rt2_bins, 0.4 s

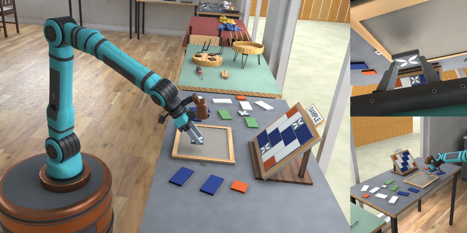R 729 -295 69, 63 -3 -77, 4 100 0, 48. Camera 684 -1448 710, -4 90 -44, 100 7 6

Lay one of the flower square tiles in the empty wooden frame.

0 102 172 116 128 128 130 165
